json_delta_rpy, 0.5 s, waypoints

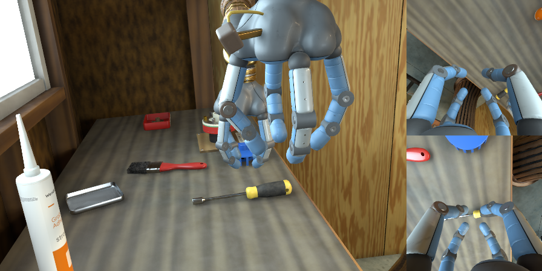R 642 55 1035, 0 1 -100, -46 89 0, 45, tips 0 -32 178, 33 0 178, 0 33 178, -32 0 179. L 683 411 1204, 0 -1 -100, 99 -12 0, 56, tips 0 38 179, 37 0 179, 0 -38 179, -38 0 179. Base. Camera 863 868 1383, -14 -94 -32, -98 18 -9

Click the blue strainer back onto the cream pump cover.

{"right": {"position": {"x": -16.2, "y": -88.5, "z": 30.0}, "rotation": {"roll": -0.2, "pitch": 0.3, "yaw": -35.2}, "thumb": {"thumb_x": 0.0, "thumb_y": 0.3, "thumb_z": 0.5}, "index": {"index_x": -0.7, "index_y": 0.0, "index_z": 0.4}, "middle": {"middle_x": 0.0, "middle_y": -0.8, "middle_z": 0.4}, "ring": {"ring_x": -0.1, "ring_y": 0.0, "ring_z": 0.4}}, "left": {"position": {"x": -0.4, "y": -2.0, "z": 0.0}, "rotation": {"roll": -0.1, "pitch": 0.1, "yaw": 0.0}, "thumb": {"thumb_x": 0.0, "thumb_y": 0.1, "thumb_z": 0.0}, "index": {"index_x": 0.3, "index_y": 0.0, "index_z": 0.1}, "middle": {"middle_x": 0.0, "middle_y": -0.1, "middle_z": 0.1}, "ring": {"ring_x": 0.1, "ring_y": 0.1, "ring_z": 0.0}}, "base": {"forward": -0.1, "left": -0.1, "turn_left": 0.0}}
